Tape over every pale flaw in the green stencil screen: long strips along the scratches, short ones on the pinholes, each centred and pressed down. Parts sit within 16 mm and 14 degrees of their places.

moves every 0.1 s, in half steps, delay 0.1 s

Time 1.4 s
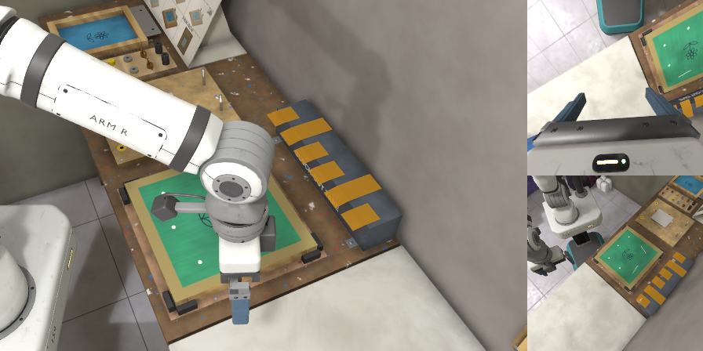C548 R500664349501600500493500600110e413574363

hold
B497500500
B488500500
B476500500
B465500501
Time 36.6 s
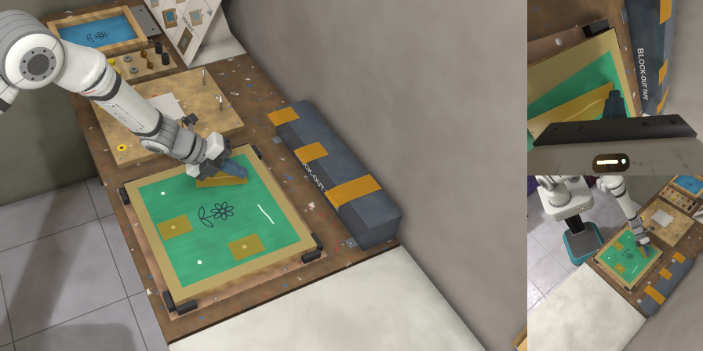C548 R498737468577562511562422509000e415624424

R435514489
R433514488
R432514489
R432514489
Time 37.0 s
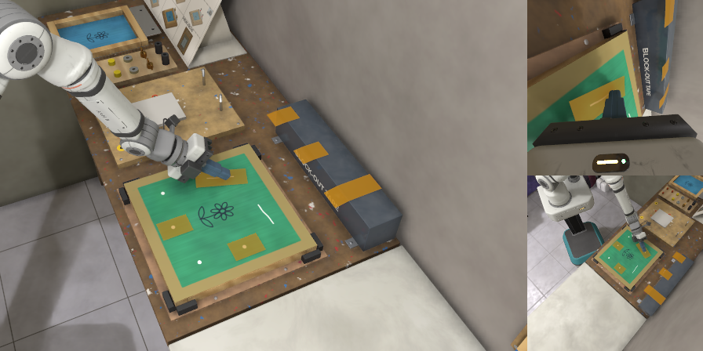C548 R487737466578562512561421509000e410620426

R433514488
R433512488
R436512488
R453512490
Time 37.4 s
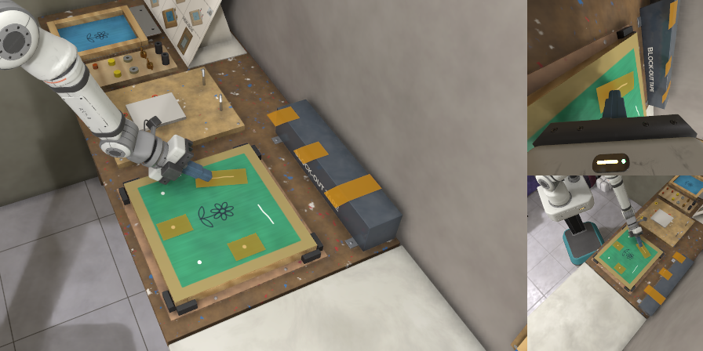C548 R476737465578562512561421509000e405617428

hold
hold
R487512496
R489508497499500507532
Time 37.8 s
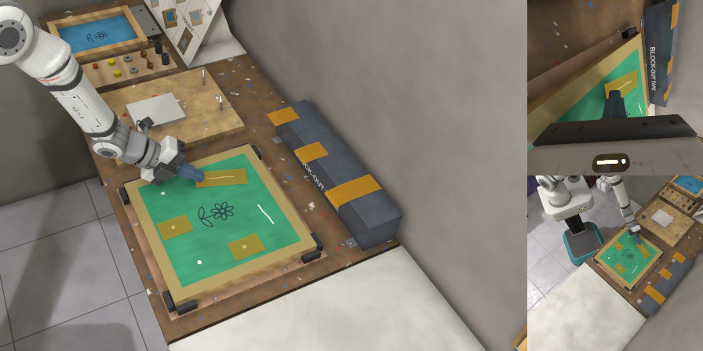C548 R475738464577562512562422509000e404616428

R493490504499498504500
R503468517500496500500
R527454544503490492500
R551458565506484486500
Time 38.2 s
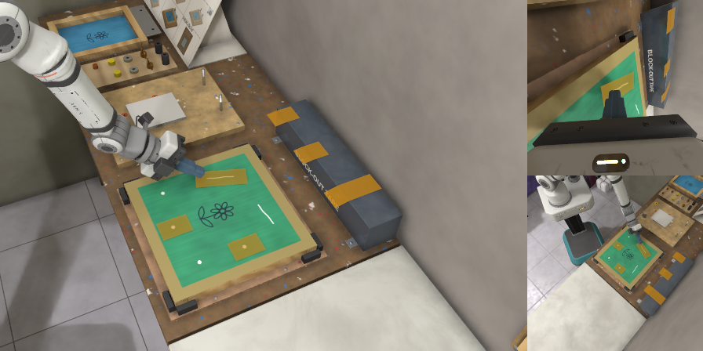C548 R476732468578561514560421511000e403614427

R564470578507480482500
R567476583508476477500
R570478583508476475500
R571484582508476475500
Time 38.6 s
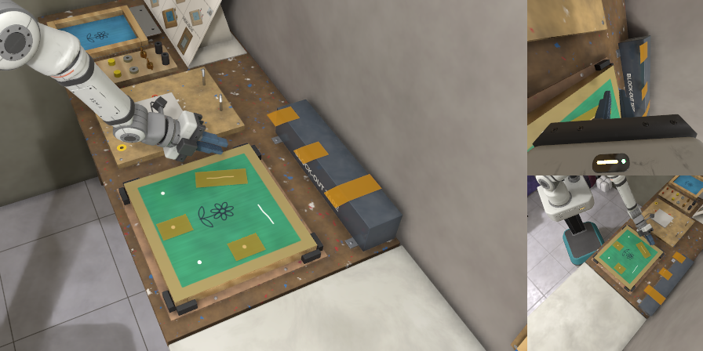C548 R490727485583548529546412515024e408621429

R571490573507478479500
R567494561507482482500
R558498541504488487500
R545504528503492492500
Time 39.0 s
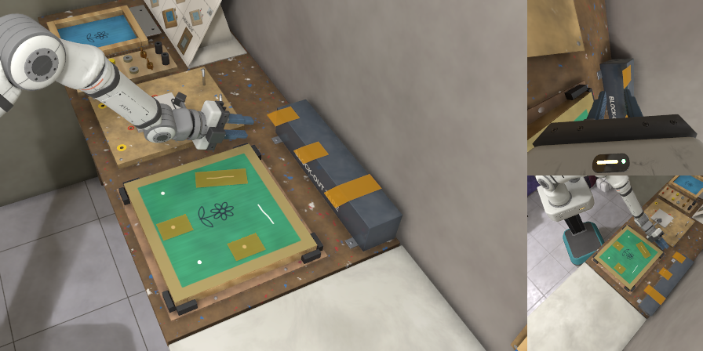C548 R504726497584536541532407516032e414632430

R526504514
hold
hold
hold
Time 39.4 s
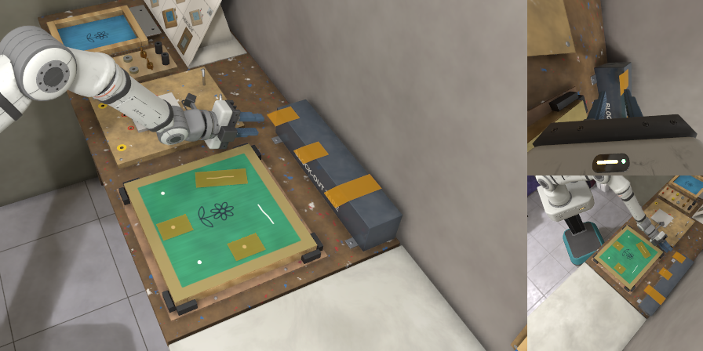C548 R507726499584534543530406516032e416635430

R514498508
R528498517
R534498520
R530500515501500501468
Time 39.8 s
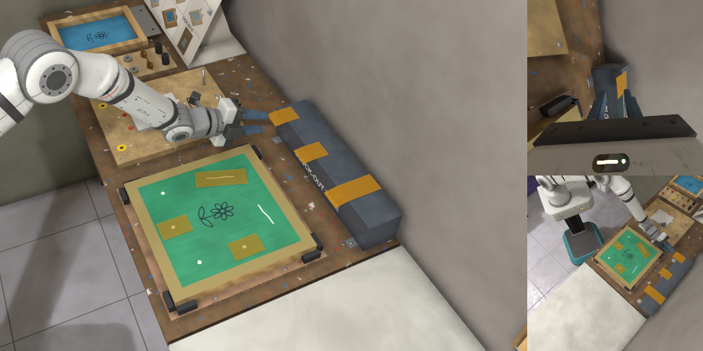C548 R512726502584534543530406516032e417638431

R526496514
R523496511
R514496508
hold
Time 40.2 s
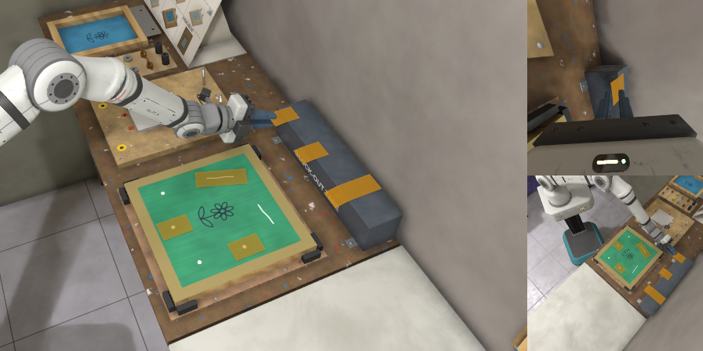C548 R515726504583535543531406516004e419641431

hold
hold
hold
hold
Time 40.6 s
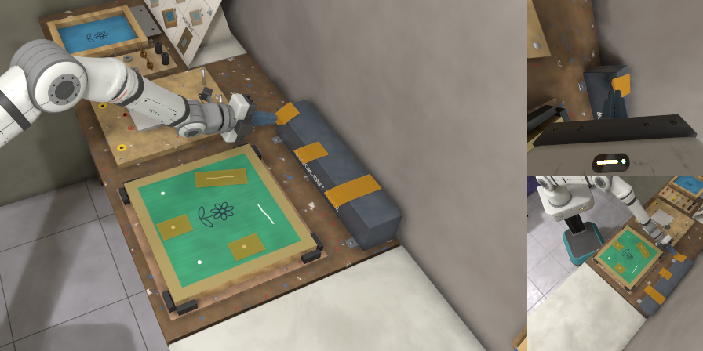C548 R516725504584534543531406516000e419642431

hold
R511484506
R521464513
R528444514
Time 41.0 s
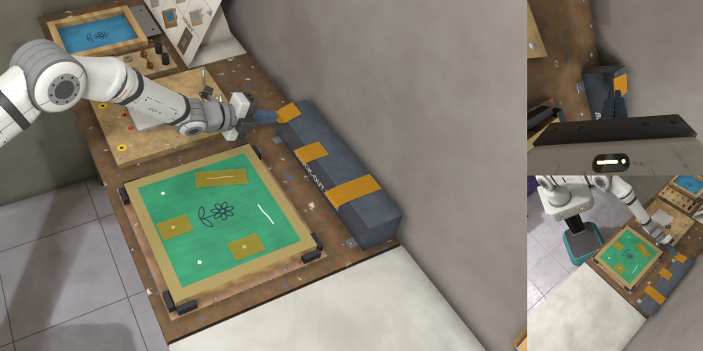C548 R518723505584534543531406515000e419641431

R520440508
R487446487499500501500
R449464461497500506500
R422482442497500506500
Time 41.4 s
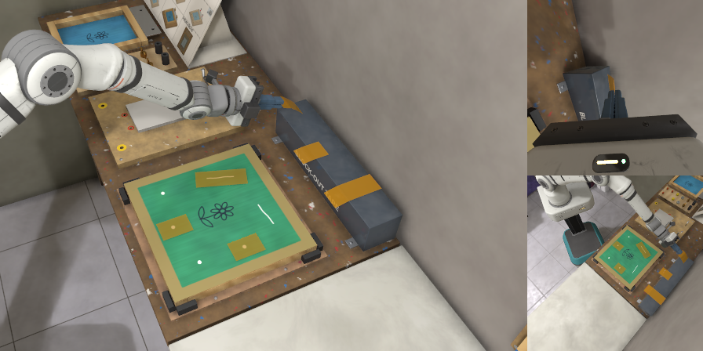C548 R516712503583536543532407516000e416631428

R413498434497500506500
R412512430496500507500
R412516430494502509500
R412520427496502510500
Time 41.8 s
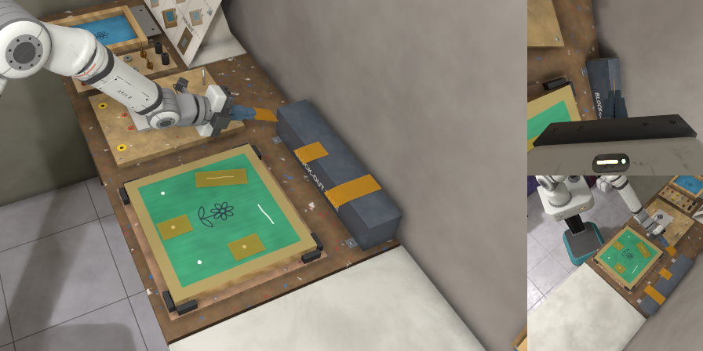C548 R499713489581541541536409519000e410616423

R413524428496500510500
R415524427494500509500
R413524428496500507500
R413524428496500507500
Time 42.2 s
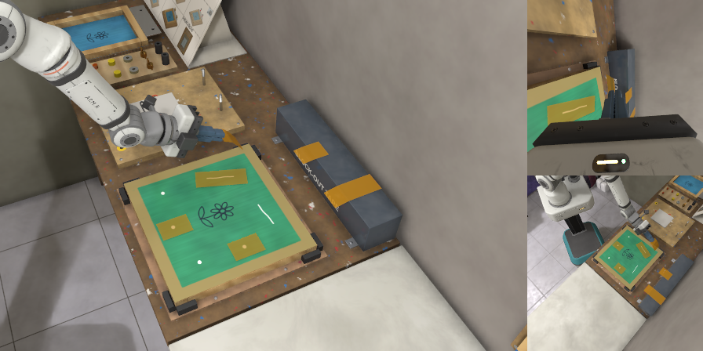C548 R481717474579547540542412521000e404608419

R415526427496500507500
R421524430496502507500
R426522438497502506500
R440518449497500506500
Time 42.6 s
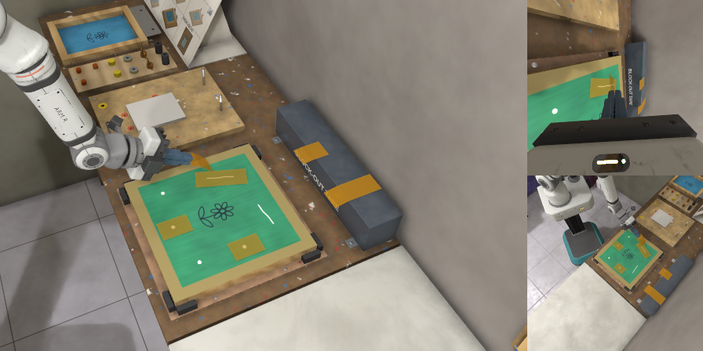C548 R465722460577551539546414523000e401603417

R456514462
R476508479
hold
hold
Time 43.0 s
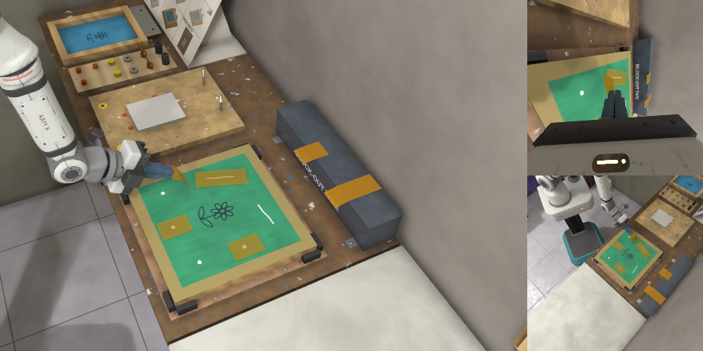C548 R459724455576553539547415524000e400602417

hold
R487518496496500507500
R473538490492500514500
R463548483492500517500
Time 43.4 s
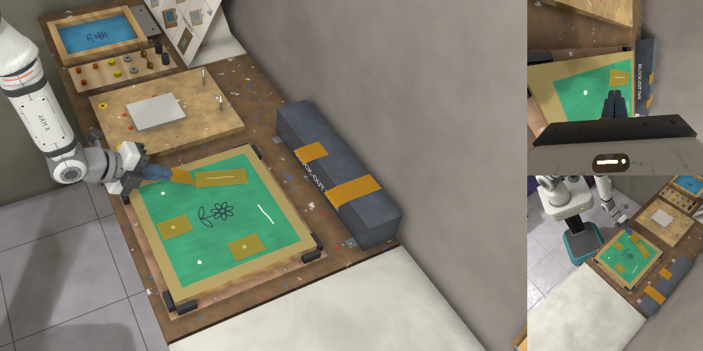C548 R456728455573557537551418526000e400603418

R460546480492502517500
R465536482493502516500
R473528487494500511500
R483520492
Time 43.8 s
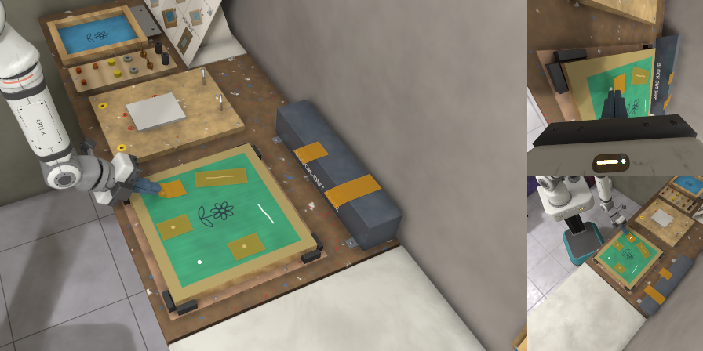C548 R450736451567566534559425530000e400605420

R494514497
R500512500
hold
hold
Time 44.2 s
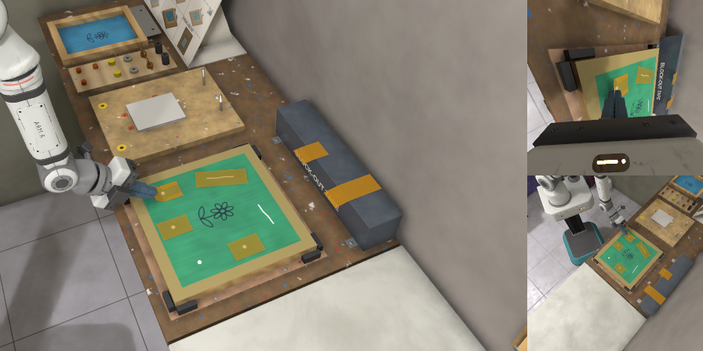C548 R449737451568565534558424529000e400606421

R501510501499500504513
hold
hold
hold
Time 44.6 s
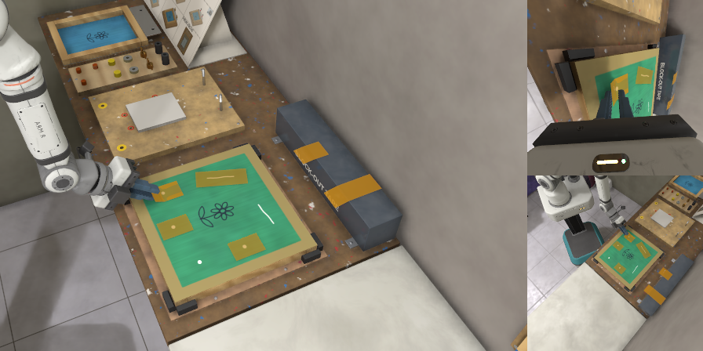C548 R449737451567566534559425529012e400606421

hold
R499504499
R499500499
R496498499
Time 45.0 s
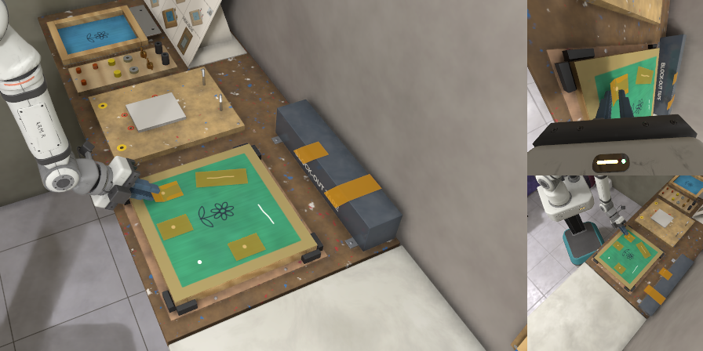C548 R449737451567566534559425530013e400606420

R491498494
R482498490
R474498486
R482498490
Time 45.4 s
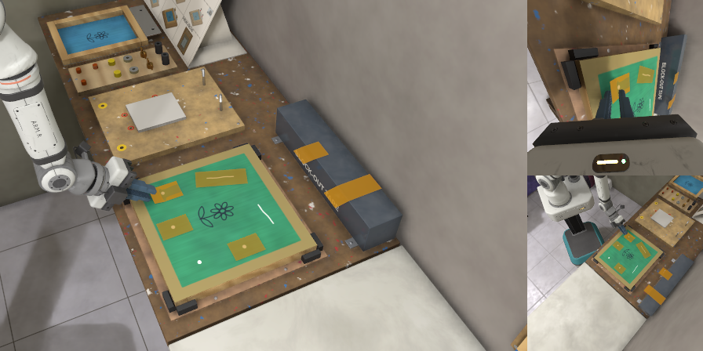C548 R446736449566567534560426530013e399605420

R493498496
hold
hold
R509490506500500500487
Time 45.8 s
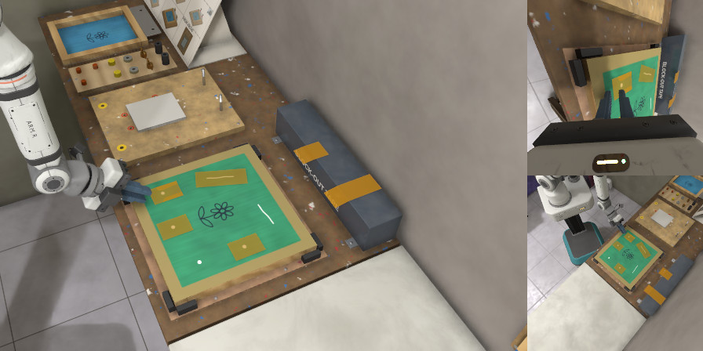C548 R445736449566567533560426530013e398604420

R524484513
R547486524
R564494532
R569506535
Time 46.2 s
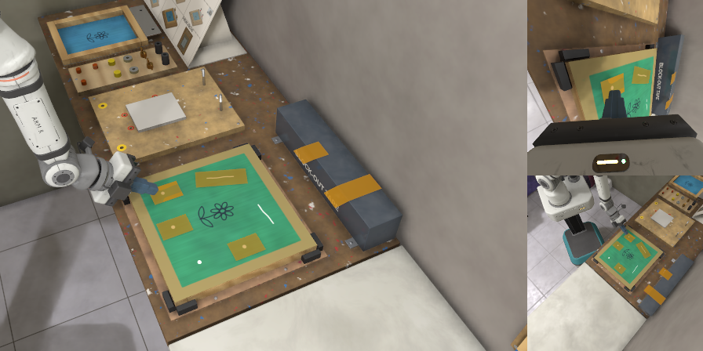C548 R453734453566567533560426530000e400604418

R564516532
R541526521
R520528511
R506520503
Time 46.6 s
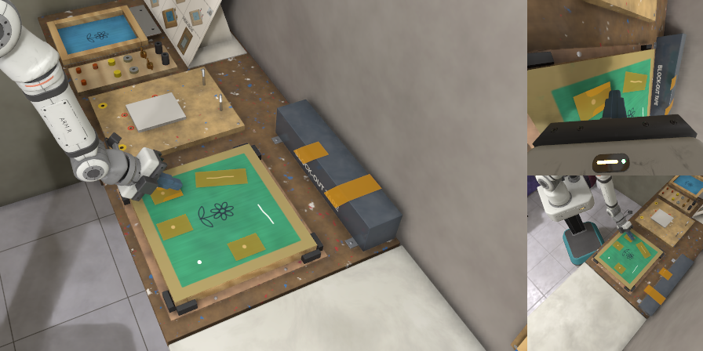C548 R463738458567567533560425530000e405609420

R499512499
R487512493
R476510487
R463510480
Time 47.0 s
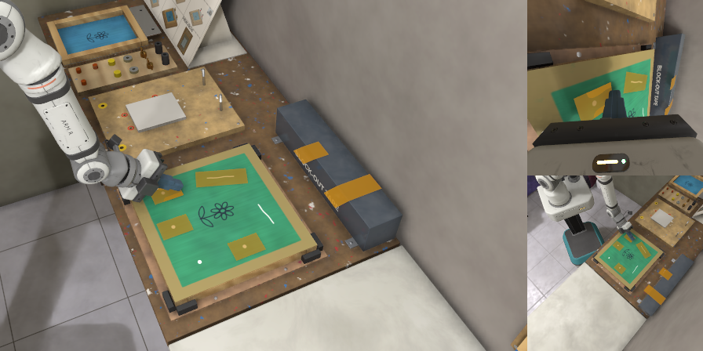C548 R462738458568565534558424529000e405609420

R453512476
R449512472
R449512472
R449512472
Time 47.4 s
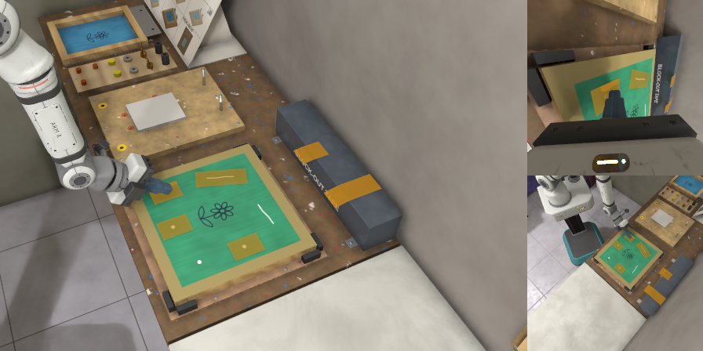C548 R455738454568564535557423529000e403608421

R450510473
R463510480
hold
hold
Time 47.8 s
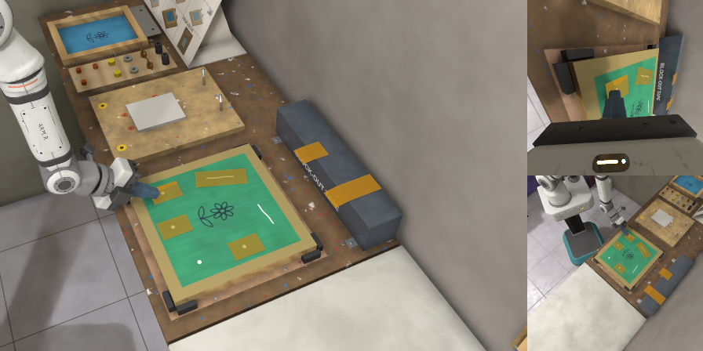C548 R450738451568565534558424529000e401607421

R487510493
R490506493
R501488496
R520470500499500504532
R558458510501500496500
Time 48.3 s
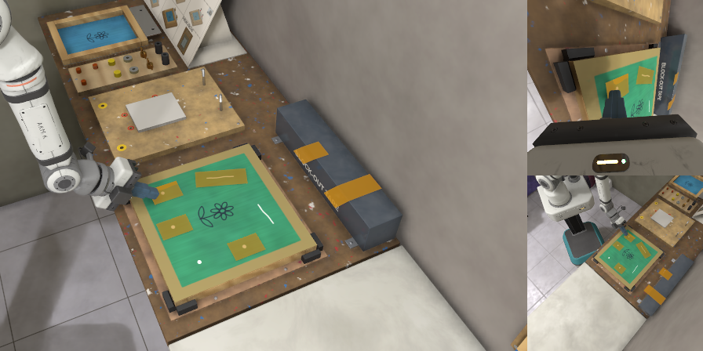C548 R451735451567566534559425530000e401605419

R588466517504500490500
R608476522507500487500
R612480521508500486500
R612484521508500483500
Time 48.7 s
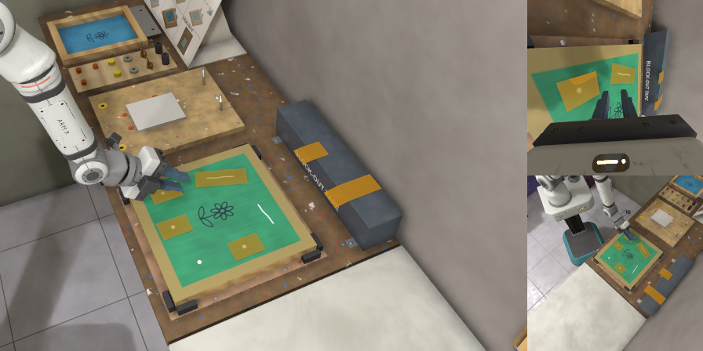C548 R469730455571560536554420527026e405605415

R610486522510500482500
R610488522510500482500
R610488522510500482500
R610488522510500482500
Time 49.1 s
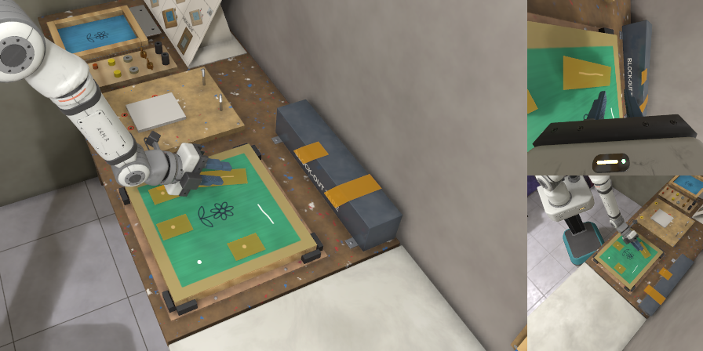C548 R494727459579547540542412521032e417614413

R609490526508500483500
R602494528507498484500
R593498528507500487500
R574502528
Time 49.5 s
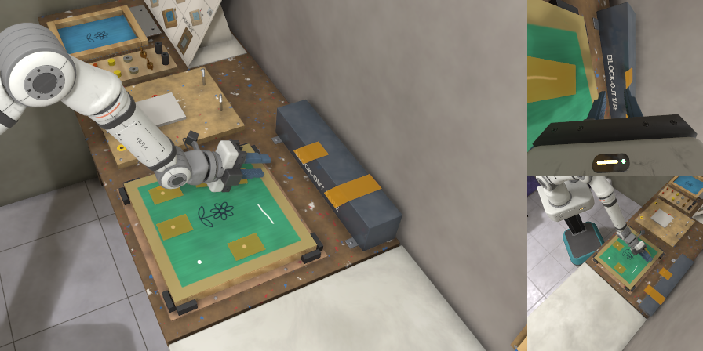C548 R516725465583536542532407517032e425625412

R552504524503500497500
R527502515
R509502506501500499500
R499500501
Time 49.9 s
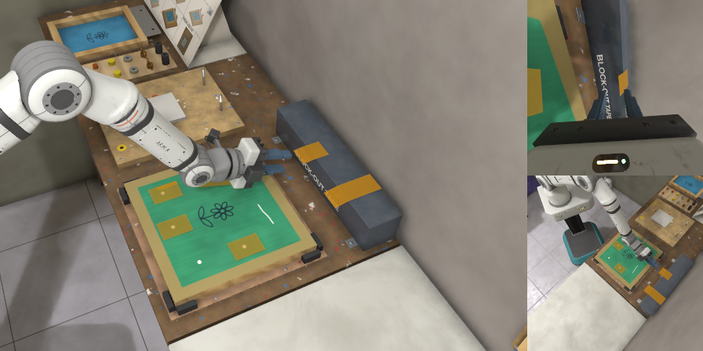C548 R523726468584535543531406515032e427630413

hold
R501500501
R513500507
R526502514
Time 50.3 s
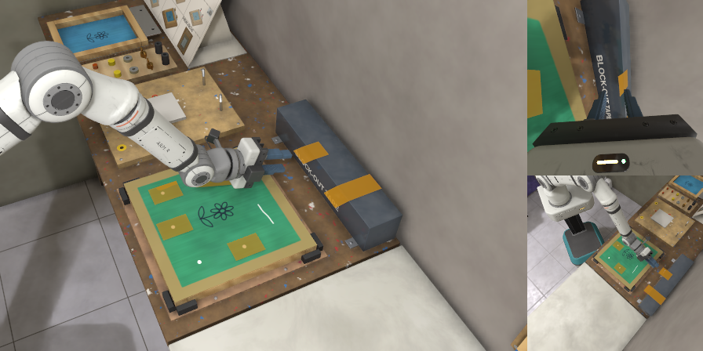C548 R524726469584534543531406515032e428631413

R531500517
R530498515499500499468
R526496514
R523496511
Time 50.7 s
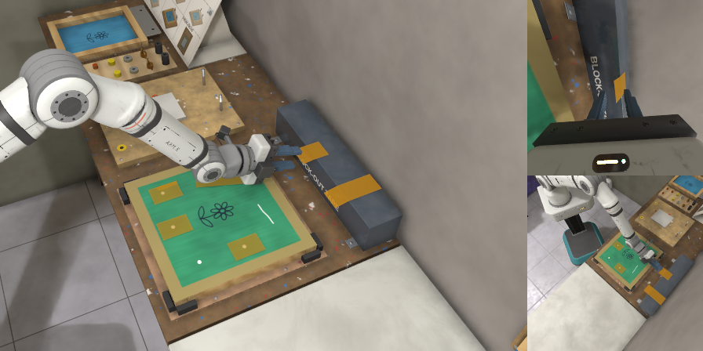C548 R530726472584534542530406516026e429635414

R516496507
R506498503
hold
hold
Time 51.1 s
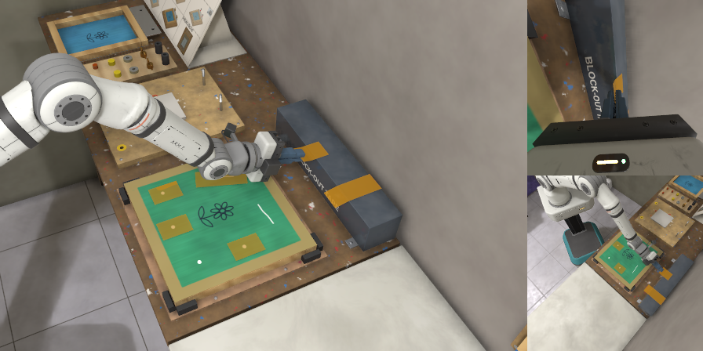C548 R532725473584534542530406515000e430636414

hold
hold
R509488506
R521468513
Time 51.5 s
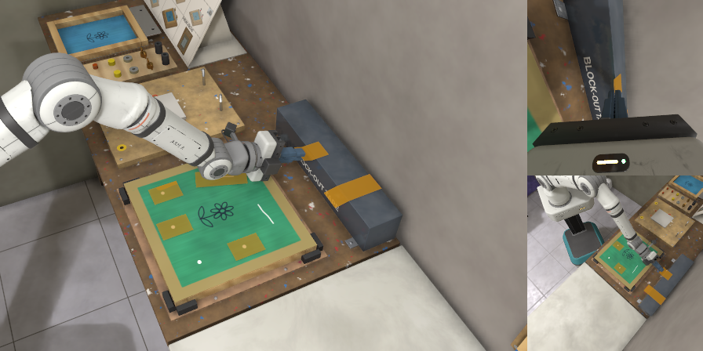C548 R532724473584534542530406516000e430636414

R531442517
R527440513500498503500
R486448477
R447462445499500504500
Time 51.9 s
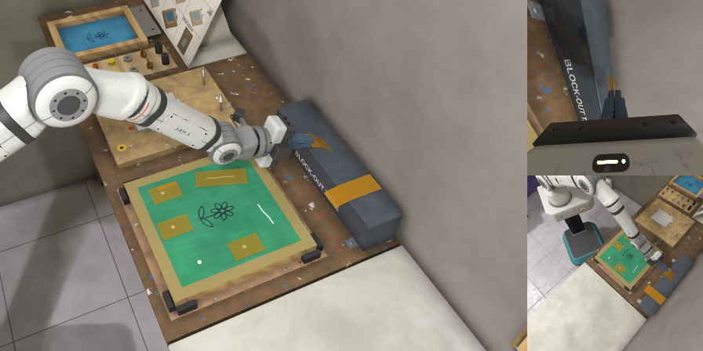C548 R535713473583535543531406516000e428630412

R426486424497500506500
R422500417496500507500
R422514411496502507500
R423516410496502507500
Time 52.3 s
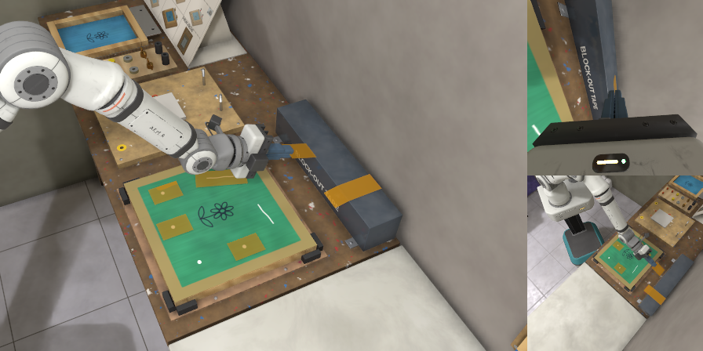C548 R520712457582539542535408518000e423615405

R425520408496500510500
R426522407496500510500
R426524407496500510500
R426524410496500507500
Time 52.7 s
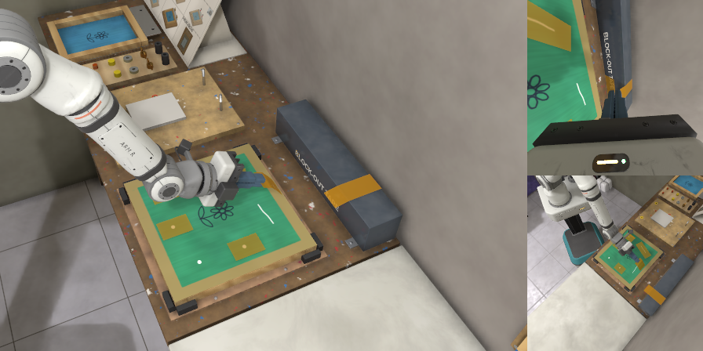C548 R505717439579546540541411521000e420607396

R428522408496500507500
R428524408496500507500
R432522413496500507500
R436522420497502506500
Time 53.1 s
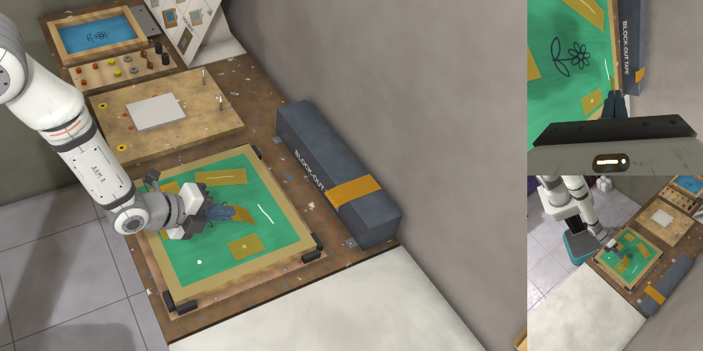C548 R491721420577551539545414523000e419603388

R449518435499502504500
R460514452499500504500
R480506475
R493502490
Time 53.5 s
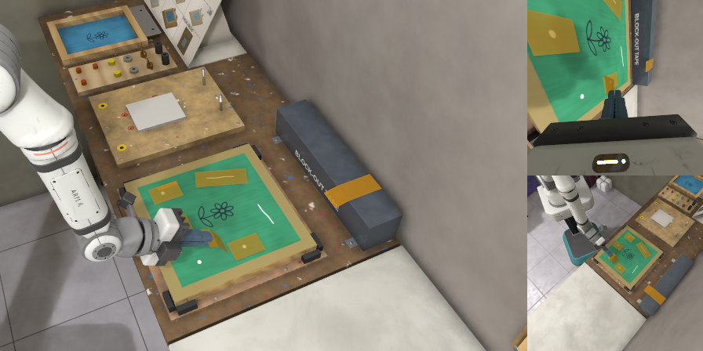C548 R482724410576553538547415524000e420602382

hold
hold
R493520493496500507500
R483538486493500513500
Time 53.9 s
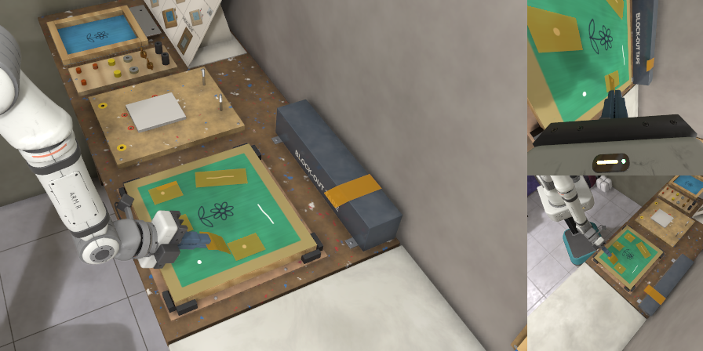C548 R482725409575555538549416525000e420602382

R472548480492500517500
R462546479492500517500
R463536483492500514500
R473528487494500511500
